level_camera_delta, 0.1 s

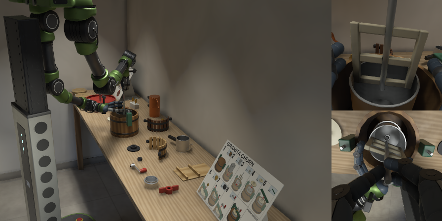R -261 645 2175, -1 100 0, 54 1 -84, 0, tips 0 -10 145, 12 5 145, -12 10 147. L -283 770 2169, 99 0 16, 16 0 -99, 113, tips 0 66 145, 12 -64 147, -12 -64 147. Base. Camera 1753, 1 34 94, 100 -2 0

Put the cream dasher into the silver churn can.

R500505500500498499499t500504498i500500500m500494498 L465500495500500500501t500501500i500500500m500500500 B500500500
